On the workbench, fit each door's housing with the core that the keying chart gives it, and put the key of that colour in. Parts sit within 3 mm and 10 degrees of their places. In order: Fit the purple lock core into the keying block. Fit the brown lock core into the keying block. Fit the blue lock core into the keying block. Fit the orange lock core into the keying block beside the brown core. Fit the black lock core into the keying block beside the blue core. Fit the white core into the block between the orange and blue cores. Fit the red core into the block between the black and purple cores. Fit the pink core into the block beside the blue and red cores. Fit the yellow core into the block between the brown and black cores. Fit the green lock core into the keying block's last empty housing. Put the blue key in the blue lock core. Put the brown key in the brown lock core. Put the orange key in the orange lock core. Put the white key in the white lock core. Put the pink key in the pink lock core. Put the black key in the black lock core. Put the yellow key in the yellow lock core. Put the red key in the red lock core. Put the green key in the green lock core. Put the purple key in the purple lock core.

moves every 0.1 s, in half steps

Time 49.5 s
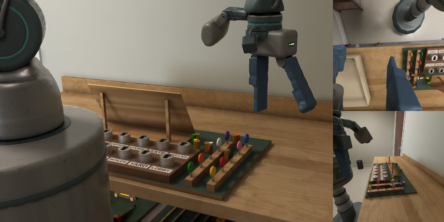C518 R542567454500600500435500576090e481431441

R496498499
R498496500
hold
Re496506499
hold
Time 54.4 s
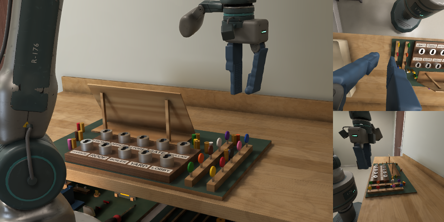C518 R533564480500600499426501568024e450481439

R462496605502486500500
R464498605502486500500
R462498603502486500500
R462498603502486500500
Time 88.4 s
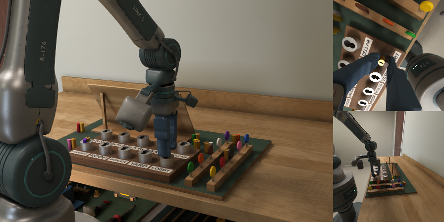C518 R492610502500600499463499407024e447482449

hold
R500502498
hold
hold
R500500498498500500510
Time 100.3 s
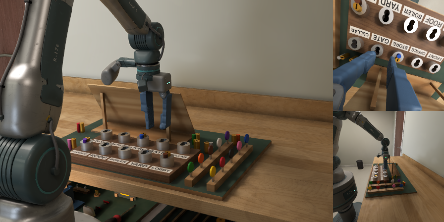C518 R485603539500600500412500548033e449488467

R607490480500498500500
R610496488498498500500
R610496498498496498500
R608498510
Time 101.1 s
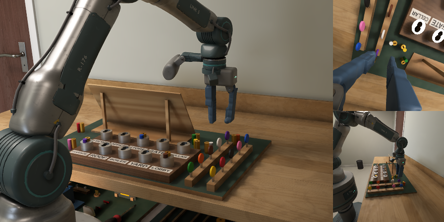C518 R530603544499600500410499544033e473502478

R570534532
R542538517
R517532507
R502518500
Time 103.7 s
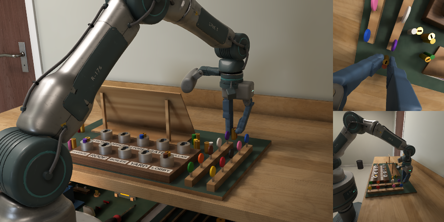C518 R541613548500600500411500547014e482512484

R485448495500528500500
R480458497500534500500
R478468496500538500500
R478478496500540500500
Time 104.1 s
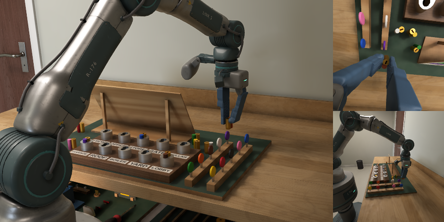C518 R537605548500600499427500568014e478507482

R479484494500540500500
R479488494500540500500
R479490494500540500500
R479492494502538498500
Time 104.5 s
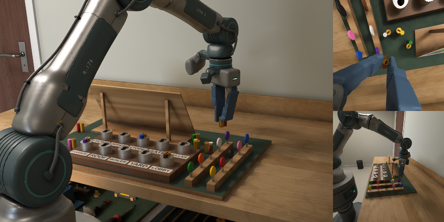C518 R532604547500600500450500587014e475505480

R479494494502538498500
R479494494500540500500
R479496494500540500500
R479496494500538500500
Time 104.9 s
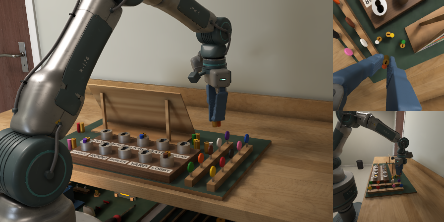C518 R528603546500600500477500597014e472502479

R479496492500538500500
R481498493500540500500
R481498493500540500500
R481496491500540500500
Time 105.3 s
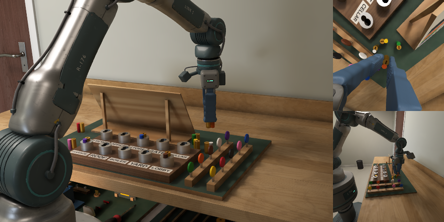C518 R524603545500600500507500600014e470500478

R481496491500540500500
R482498489500540500500
R484498489500538500500
R484496489500538500500
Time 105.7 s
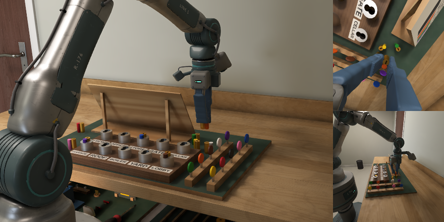C518 R520603543500600500535500594014e467498476

R484496489502540500500
R484498487500540500500
R484498485500540500500
R484496485500540500500
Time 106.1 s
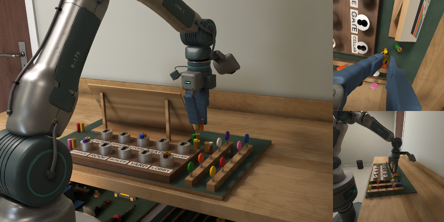C518 R517603541500600500562500579014e465496474

R485496483500540500500
R487496484500538500500
R487496484500538498500
R489496484500540498500
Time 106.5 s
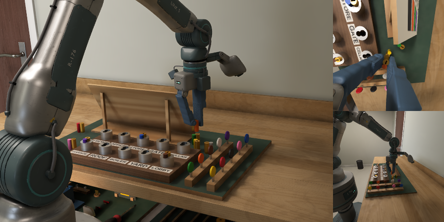C518 R514603538501600500582499558014e463494472

R487498482500540500500
R489498482500540500500
R489498482500540500500
R489496482500538500500
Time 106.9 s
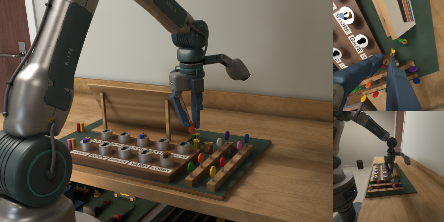C518 R512603534501600500595499531014e461492469

R487498480500538500500
R489496480500540500500
R489498480500540500500
R489498480500540500500
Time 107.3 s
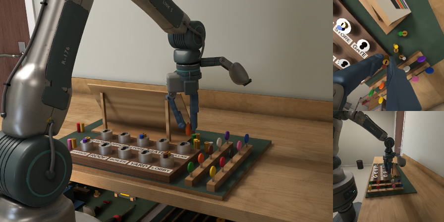C518 R510604531501600500600499502014e459490467

R489500480500538500500
R489500480502538500500
R489502480500540500500
R489502480500538500500
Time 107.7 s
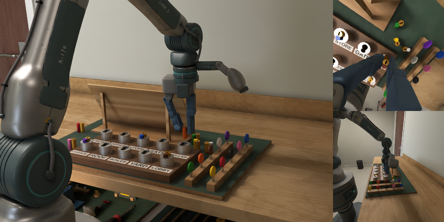C518 R508604527501600500596499473014e457489464

R489504482500534500500
R492506486500526500500
R495508491500516500500
R497506495
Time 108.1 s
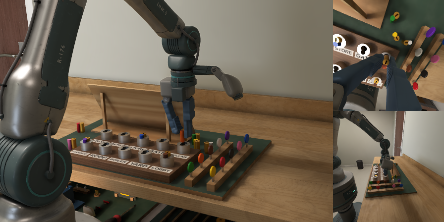C518 R506606525502600500590499457014e457488463

R498500498500502500500
hold
hold
R498504498
R498512498
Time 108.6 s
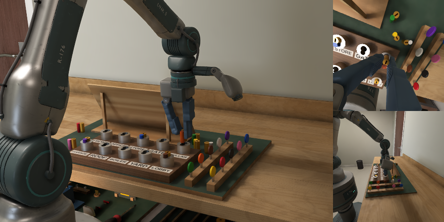C518 R506607524502600500590499457014e457488463

R498516498
R500512498
R500506498
hold
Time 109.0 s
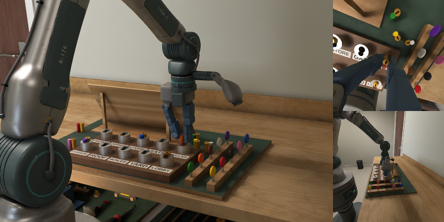C518 R506609524501600500590499457014e458489464

hold
hold
R498500498500500500510
R498500498500500500506
hold
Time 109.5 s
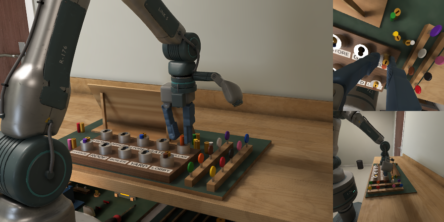C518 R506610524501600500590499457022e458489464

hold
R500492498
R500482498
R503472496
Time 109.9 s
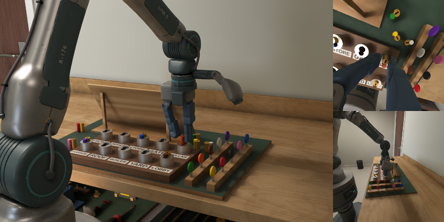C518 R507608524501600500590499457020e458489464

R500466498
R492470501
R479482507500500502500
R477496506
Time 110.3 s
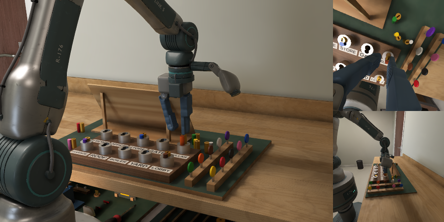C518 R504603525501600500590499457020e455487462

R487508504500500502500
R496518499
R500526498
R498526498
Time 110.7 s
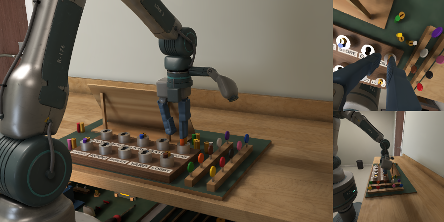C518 R503607526500600500590500457020e456488464

R498522498
R498512498
R498506498
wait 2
R498484498500500500510
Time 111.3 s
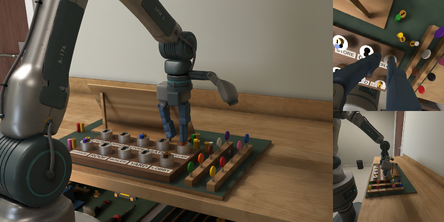C518 R503609526500600500590500457020e457489465

R498462502
R492428509500498500500
R486408520500496500500
R477404539500492500500
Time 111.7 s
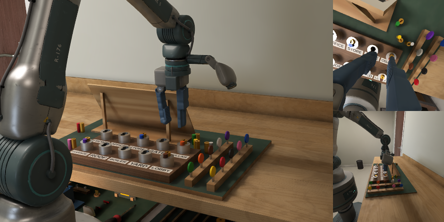C518 R502596528500600500591500458030e453486461

R468414557500488500500
R461430575500484502500
R455444584500482502500
R452460589500482500500
